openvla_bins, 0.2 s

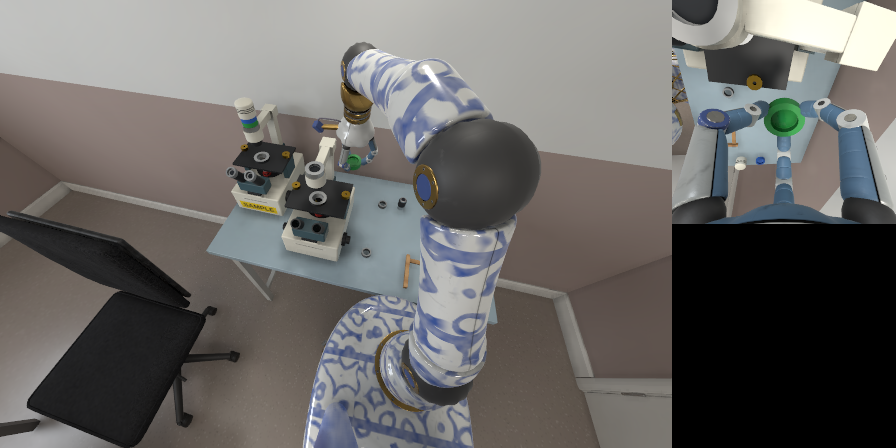R 48 -181 637, 1 41 91, 55 -76 34, 40, tips 0 -27 146, 24 15 145, -25 15 146. Base. Camera 717, 0 -56 -83

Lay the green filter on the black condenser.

105 130 98 133 124 119 45 128 128 128 128 128 128 128 128 128 128 128 128
